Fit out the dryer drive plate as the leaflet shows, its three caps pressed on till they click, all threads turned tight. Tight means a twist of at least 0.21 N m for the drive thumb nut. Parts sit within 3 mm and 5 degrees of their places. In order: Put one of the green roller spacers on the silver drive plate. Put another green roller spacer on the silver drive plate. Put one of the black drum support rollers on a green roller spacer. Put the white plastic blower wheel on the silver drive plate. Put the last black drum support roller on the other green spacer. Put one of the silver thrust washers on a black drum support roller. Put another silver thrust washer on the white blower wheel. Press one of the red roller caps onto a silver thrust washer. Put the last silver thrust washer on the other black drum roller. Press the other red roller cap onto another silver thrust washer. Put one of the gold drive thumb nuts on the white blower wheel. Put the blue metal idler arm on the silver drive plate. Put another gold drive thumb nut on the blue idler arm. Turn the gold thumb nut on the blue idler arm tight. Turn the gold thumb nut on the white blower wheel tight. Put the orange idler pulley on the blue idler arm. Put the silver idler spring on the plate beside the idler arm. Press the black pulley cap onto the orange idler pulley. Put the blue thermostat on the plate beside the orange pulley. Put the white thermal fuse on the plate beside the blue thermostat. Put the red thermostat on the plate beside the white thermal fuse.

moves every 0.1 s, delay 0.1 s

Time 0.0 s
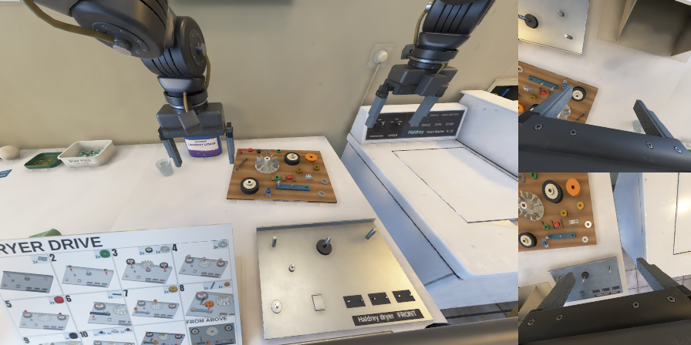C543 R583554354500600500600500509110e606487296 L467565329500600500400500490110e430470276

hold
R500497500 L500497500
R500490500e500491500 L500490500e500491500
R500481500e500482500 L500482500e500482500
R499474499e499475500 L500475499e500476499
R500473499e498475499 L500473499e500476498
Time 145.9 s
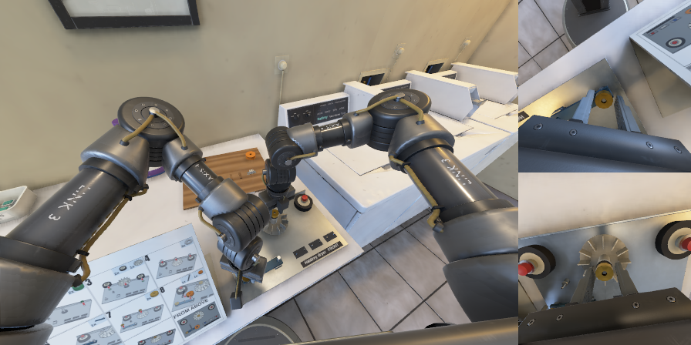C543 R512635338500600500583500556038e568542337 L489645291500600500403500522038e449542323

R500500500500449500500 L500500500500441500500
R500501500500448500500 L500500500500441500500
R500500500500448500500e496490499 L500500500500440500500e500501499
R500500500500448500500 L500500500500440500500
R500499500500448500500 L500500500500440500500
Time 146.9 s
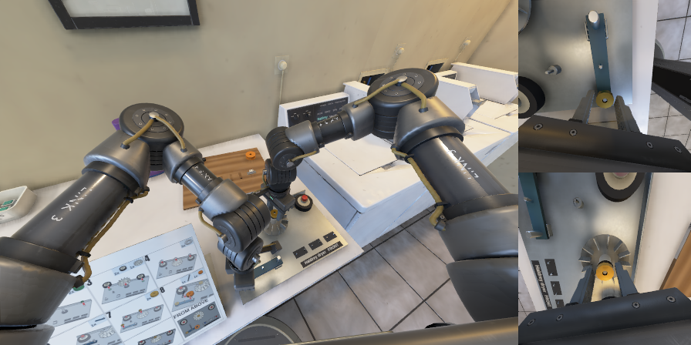C543 R513634338500600500436500577038e565533336 L489644291500600500511500401038e448545324

R500500499500448500500 L500500500500441500500
R500500500500448500500e495491498 L500500500500441500500
R500500500501448500500 L500500500500441500500
R500500500501448500500 L500500499500441500500
R500500499500448500500e493490497 L500500499500440500500e500501500
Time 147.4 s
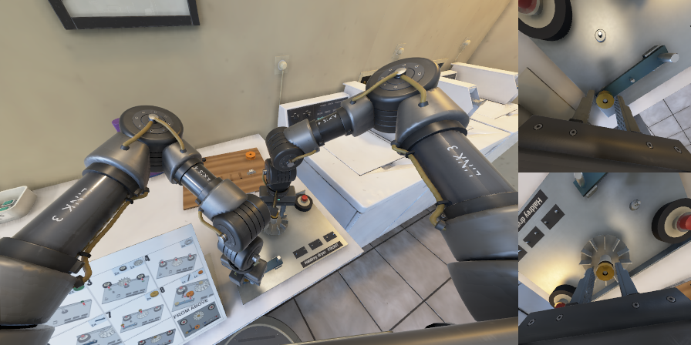C543 R513635339500600500401500490038e563530335 L489645292500600500594500466038e447547324

R499499500500450500500 L500500500500443500500
R500499500500459500500 L500500500500453500500
R500500500500469500484 L500500500500464500484
R500500500500483500500 L500500500500480500500
L500500500500492500500
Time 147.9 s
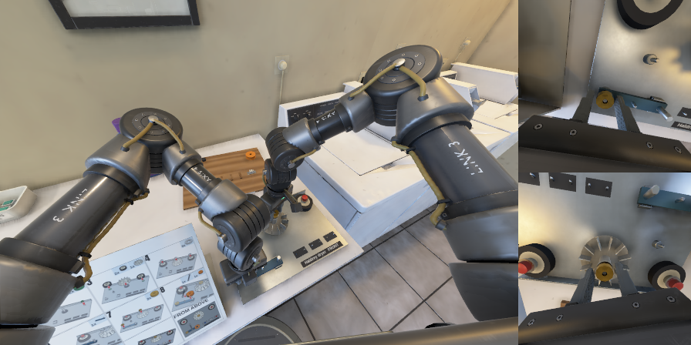C543 R513634339500600500435500424038e560526334 L489644291500600500587500550038e447548324

R500500500500499500500
hold
hold
R500500500500503500500 L500500499500503500490
R500500500500516500490 L500500499500519500500
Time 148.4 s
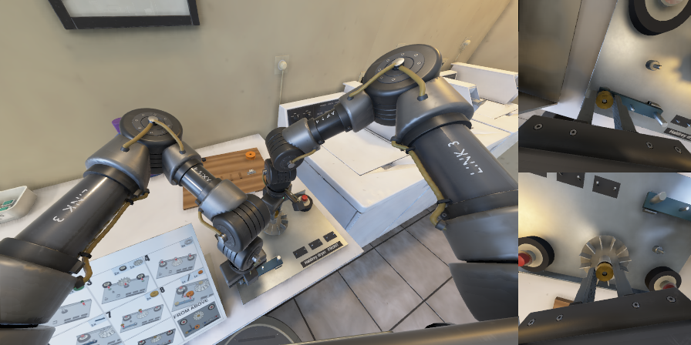C543 R512634339500600500439500420029e560525334 L489644292500600500583500556029e446548324

R500500500500531500500 L500500499500536500500
R500500500500543500500e504506502 L500500499500550500500e502495499
R500500500500549500500 L499500499500556500500
R500500500500551500500 L499500499500559500500
R500500500500552500500 L499500499500560501500
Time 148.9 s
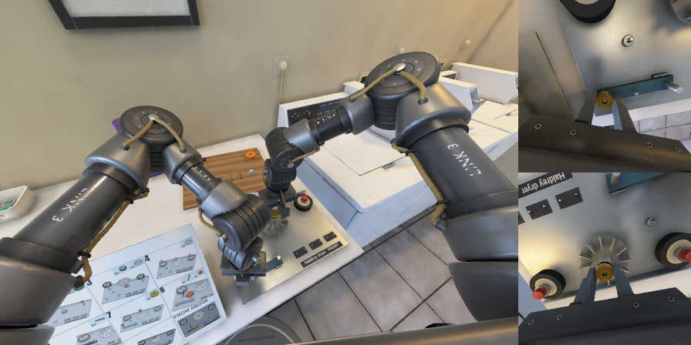C543 R512634338500600500407500462029e562528334 L489645292500600500600500499029e447547324

R500500500500552500500e505507502 L499500499500560500500
R500500500500552500500 L499500499500560500500
R500500500500552500500 L499500499500560500500e503494499
R501500500500552500500 L499500499500560501500
R501500500500552500500 L498500499500560501500
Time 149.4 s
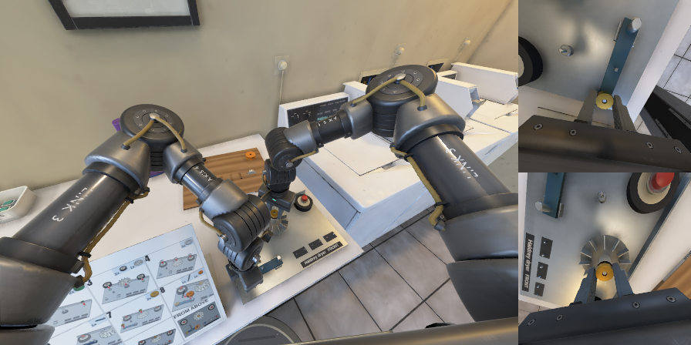C543 R512635338500600500417500556029e564533336 L489645291500600500543500410029e448546324

R501500500500551500500e505507501 L498500500500560500500
R501500500500552500500 L498500500500561500500
R501500500500552500500 L498500500500560500500
R501500500500552500500 L498500500500560501500
R501500500500552500500e504507501 L498500500501560501500e503496500
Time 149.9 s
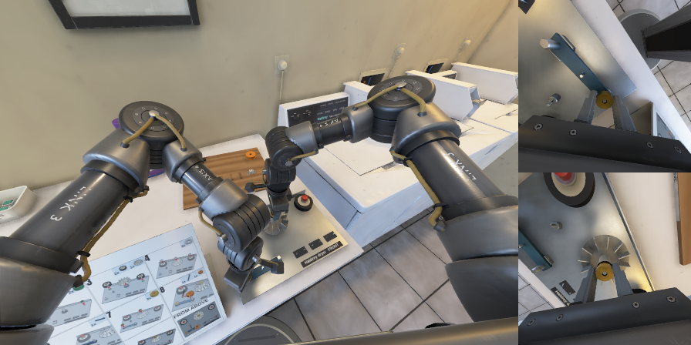C543 R512634339500600500482500598029e566537336 L489645291501600500454500411029e448544324

R501500499500552500500 L499500500501560501500
R501500499500552500500 L499500500500559500500
R501500499500552500500e503507501 L499500500500560500500e501496499
R501500499500550500500 L499500500500558500500
R501500499500542500500 L499500500501549500500
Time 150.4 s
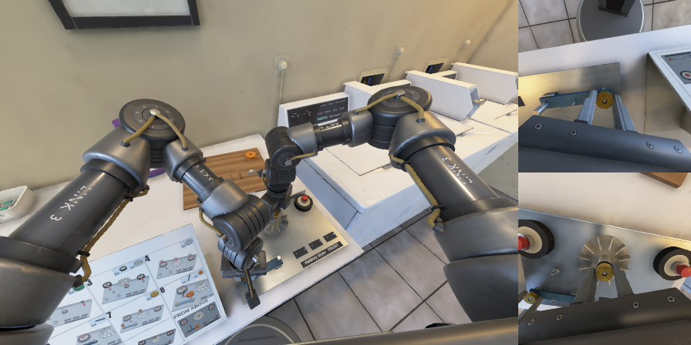C543 R512635338500600500572500570029e568541337 L489645291500600500400500502029e449543323

R501500499499531500510 L499500500501536500510
R501500499499517500508 L499500500500520500509
hold
R500500499500501500500
hold
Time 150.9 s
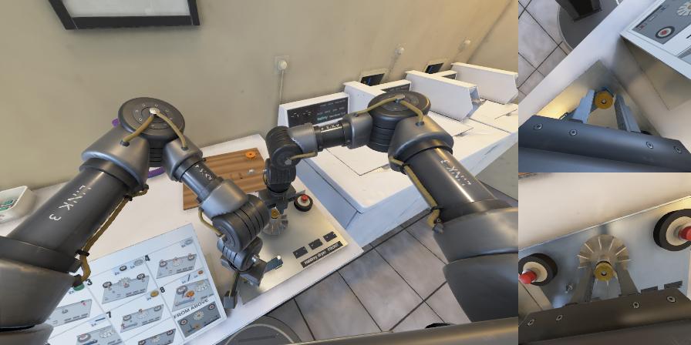C543 R513635339500600500592500539037e569543337 L489645291500600500410500544038e449543324

hold
hold
R499500500
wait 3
R500500500500483500500 L500500500500483500500
R500500500500464500500e498491499 L500500500500464500500
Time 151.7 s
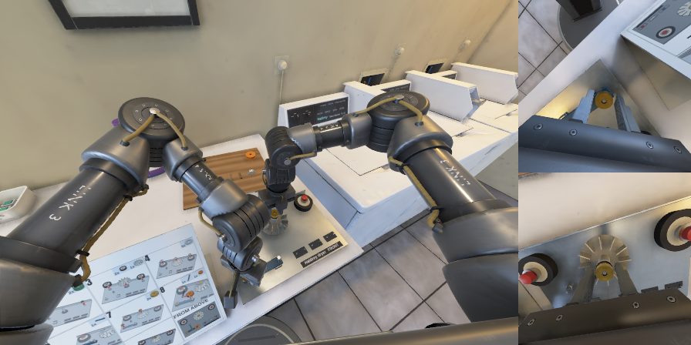C543 R512635338500600500592500540037e568543337 L489645291500600500410500543038e449543324

R500499500500451500500 L500500500500451500500
R500499499500446500500 L500500500500446500500e502501499
R500499499500443500500 L500499500500443500500
R500500500500442500500 L500500500500442500500
R500500500500442500500e497490499 L500500500500442500500
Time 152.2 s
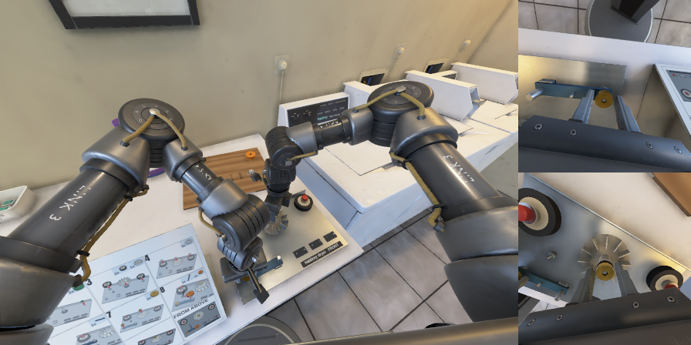C543 R512635338500600500528500596037e567539337 L489645291500600500409500458038e449543324

R500500500500443500500 L500500500500443500500
R500500500500443500500 L500500500500443500500
R500500500500443500500e497490498 L500500499500443500500e500501501
R500500500500442500500 L500500500500442500500
R500499500500443500500 L500500500500443500500
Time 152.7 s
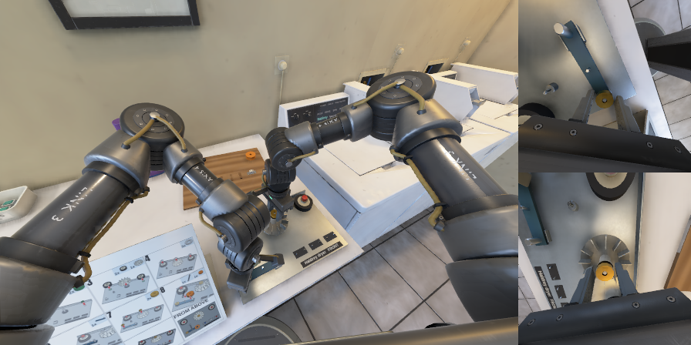C543 R513635338500600500436500577037e565535336 L489645291500600500484500401038e448545324

R500499500501442500500e496489498 L500500500500442500500
R500500500500443501500 L500499500500443500500
R500500500500443500500 L500500500500443500500
R500500500500443500500e494490497 L500500499500443500500e500501500
R500500500500443500500 L500500499500443500500
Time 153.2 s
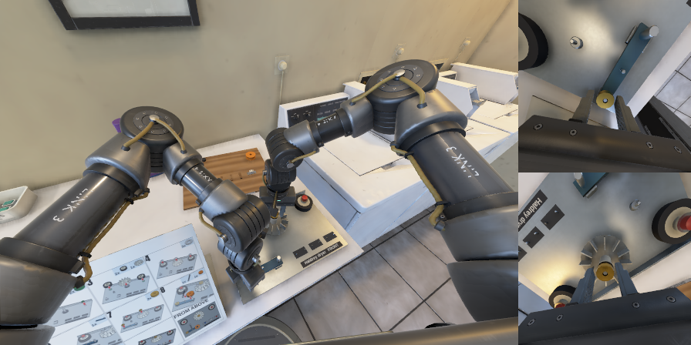C543 R512635339500600500401500489037e563531335 L489645291500600500573500432038e447547324

R500500499500444500500 L500500500500444500500
R500499500500453500500 L500500500500453500500
R500500500500465500484e496492498 L500500500500465500483
R500500500500481500500 L500500500500481500500
L500500500500492500500
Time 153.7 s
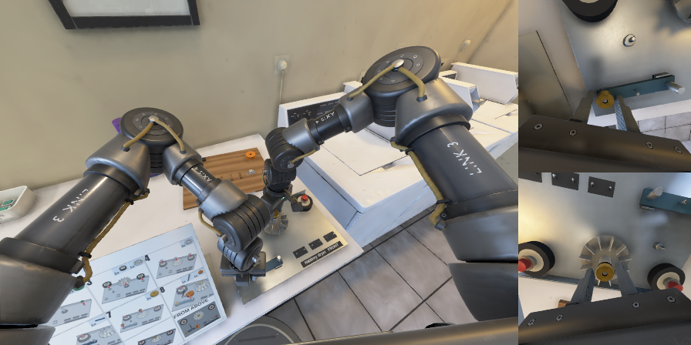C543 R513635339500600500437500422034e560526334 L489645291500600500600500504038e447547324

hold
R500500500500500500500
hold
R500500500500503500490 L499500500500504500500
R500500500500518500500 L499500500500518500490
R500500500500535500500 L499500500500535501500e504496499
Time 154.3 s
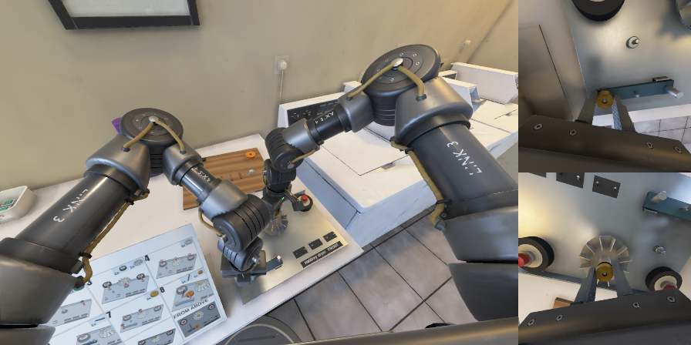C543 R512635339500600500439500421028e560526334 L489645291500600500600500506028e446548324

R500500500500547500500 L499500500500548501500
R500500500500554500500 L499500500500555500500
R500500500500557500500e506508502 L499500500500557500500
R500500500500558500500 L499500500500558500500
R500500500500557500500 L499500500500558500500e502496499
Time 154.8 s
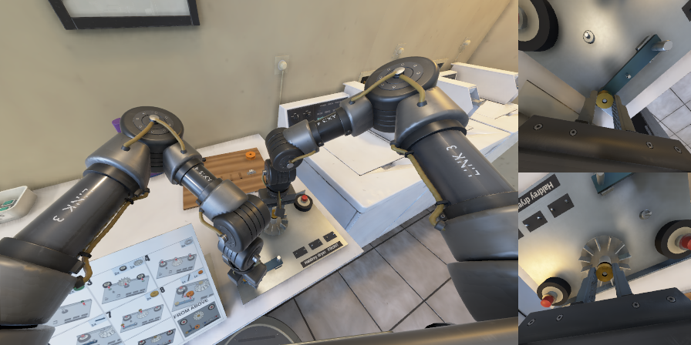C543 R512635338500600500401500487027e563530335 L489645291500600500575500434027e447547324

R500500500500557500500 L499500500500558500500
R501500500500557500500 L499500500500558500500
R501500500500558500500e505508502 L499500500500558500500
R501500500500558500500 L499500500500558500500
R501500500500557500500 L499500500500558500500e502496499
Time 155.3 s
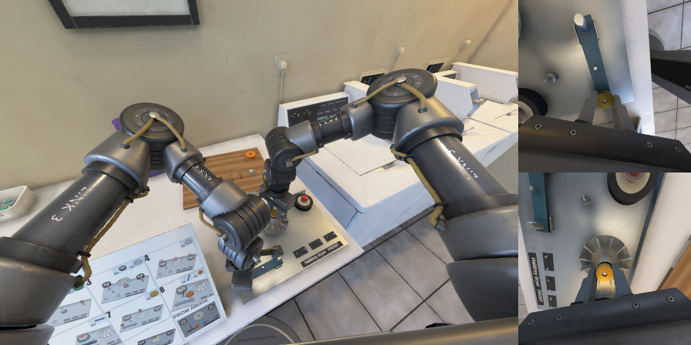C543 R512635338500600500434500575027e565535336 L489645291500600500487500401027e448545324

R501500500500557500500 L499500500500558500500
R501500500500558500500e504507501 L499500500500558500500
R501500500500558500500 L499500500500558500500
R501500499500558500500 L499500500500558500500
R501500499500557500500 L499500500500558500500e502496499
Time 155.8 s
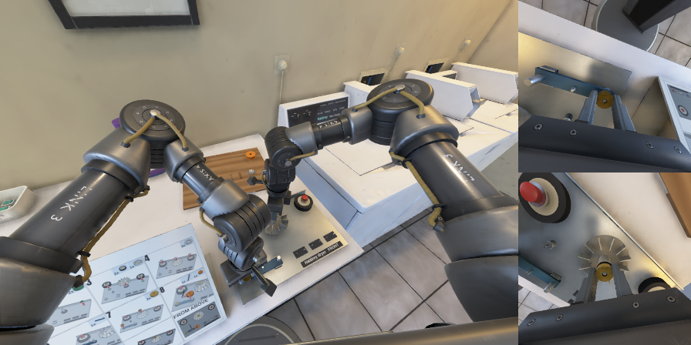C543 R512635338500600500517500599027e567539337 L489645291500600500415500447027e449544324

R501500499500556500500 L499500500500557500500
R501500499500547501500 L499500500500548500500
R501500499500535500510e504503501 L499500500500535500510
R501500499500519500500 L499500500500519500500
L499500500500508500500
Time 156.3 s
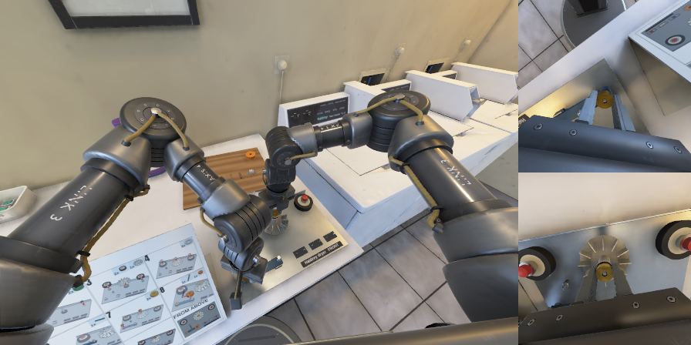C543 R512635339500600500590500545027e568543337 L489645291500600500407500538027e450543323

hold
hold
hold
R499499500500482500500 L500500499500482500500
R499499500500464500500 L500500499500464500500
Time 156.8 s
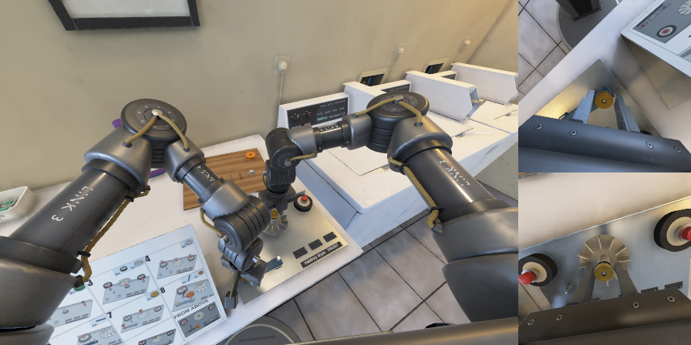C543 R513636338500600500592500540037e568544337 L489646291500600500410500543037e449543323

R499500500500451500500 L500500500500451500500e499501500
R500500499500446500500e498491499 L500500500500446500500
R501500499500443500500 L500499500500443500500
R501499500500442500500 L500499500500442500500
R500500500500443500500e495489498 L500500500500443500500
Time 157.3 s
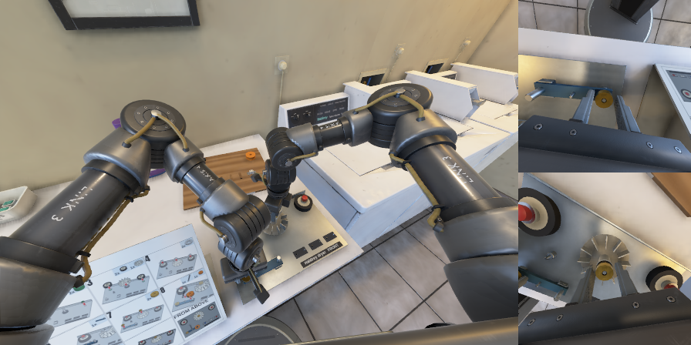C543 R513635338500600500538500593037e568540337 L489645291500600500405500468037e449544324

R499500500500443500500 L500500500500443500500
R499500500500443500500 L500500500501443500500e501501500
R500499500500442500500 L500500499501442500500
R501499500501443500500 L500500499500443500500
R500500499501443500500e495490498 L500500499500443500500
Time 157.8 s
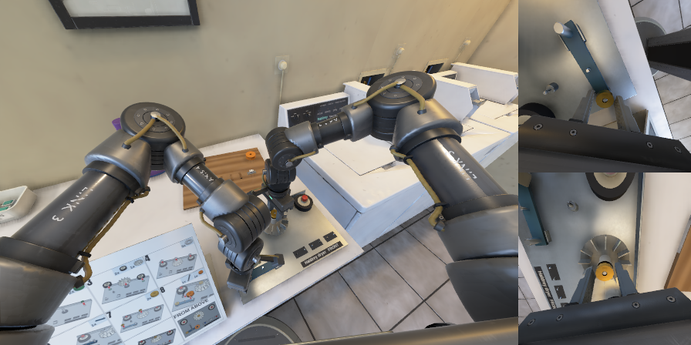C543 R513635339500600500436500577037e565535336 L489645291500600500484500401037e448545324

R500500500500443500500 L500500501500443500500
R499500500500442500500 L500500500500442500500e500500500
R500500500500442500500 L500500500500442500500
R500500500500443500500e493488497 L500500500500443500500
R500499500500442500500 L500500500500442500500
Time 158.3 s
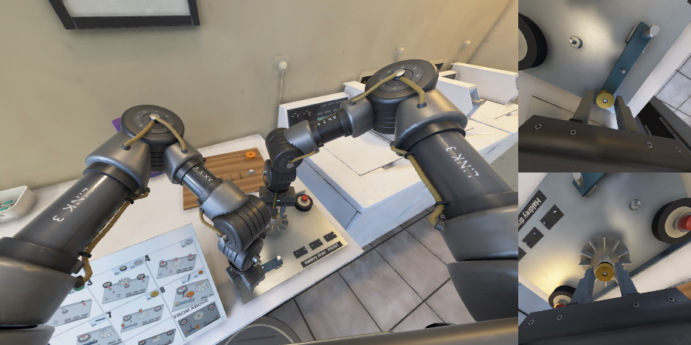C543 R513635338500600500401500489037e563531335 L489645291500600500573500432037e448546324

R500499500500444500500 L500499500500444500500
R500500500500454500500 L500500499500454500500
R500500499500466500484 L500500499500466500484
R500500500500481500500 L500500500500481500500
hold
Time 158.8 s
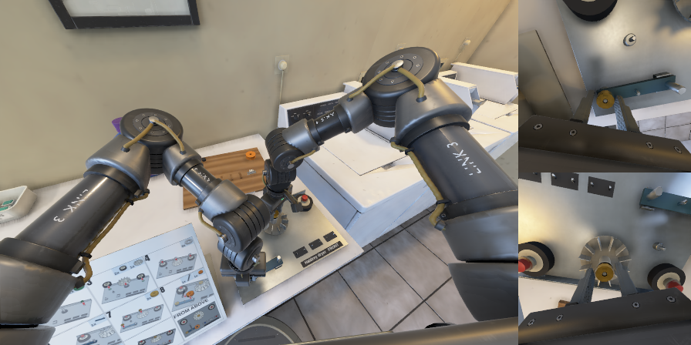C543 R513635338500600500437500422035e560526334 L489645291500600500600500504037e446548324

R500500500
R500500500500500500500 L499500500
hold
R500500500500503500490 L499500500500503501500
R500500500500517500500 L499500500500517501490e504496499
R500500500500534500500e502503501 L499500500501534500500
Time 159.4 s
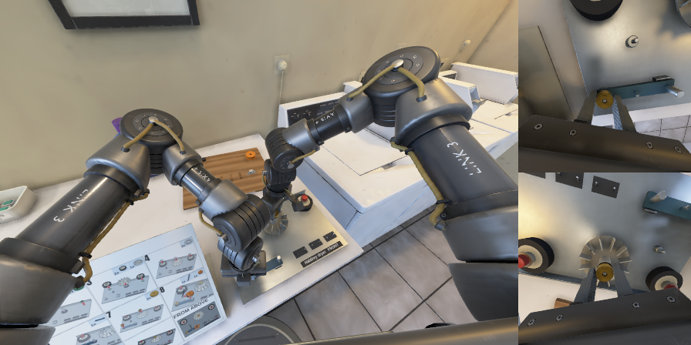C543 R513635338500600500437500422029e560526334 L489645291500600500600500503029e446548324

R500500500500548500500 L499500500501548500500
R500500500500554500500 L499500500500555500500
R500500500500557500500 L499500500500558501500
R500500500500558500500e506509502 L499500500500558501500e504495500
R500500500500558500500 L499500500500558500500
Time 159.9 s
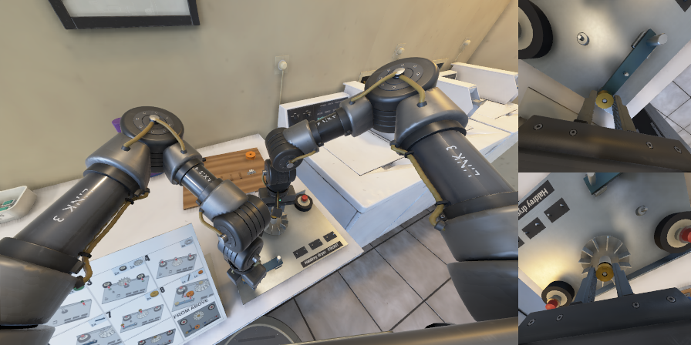C543 R512635338500600500401500486029e563530335 L489645291500600500576500435029e447547324

R500500500500558500500 L499500500500558500500
R501500500500557500500 L499500500500558500500
R501500500500558500500e506509502 L499500500500559500500
R501500500500557500500 L499500500500558500500
R501500500500558500500 L499500500501558500500e503495499
